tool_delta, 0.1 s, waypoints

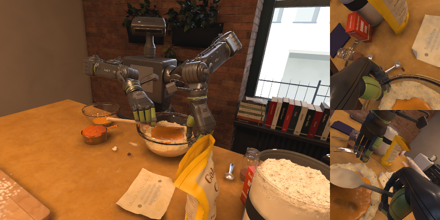R -39 307 608, 21 96 -18, 41 -25 -87, 0, tips 18 37 105, 19 56 106, 6 45 62, -10 43 56, -22 42 51. L 98 322 550, -24 93 29, -58 -38 72, 0, tips 15 -42 123, 22 -56 126, 4 -58 125, -13 -56 121, -28 -53 109. Camera 410, 2 36 93, 100 -4 0

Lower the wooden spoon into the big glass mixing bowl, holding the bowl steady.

R499497508501500500500t503520488i505480484m500500500r500500500l501499501 L500502500500500500500t501492497i499509497m500503499r500500500l500500501
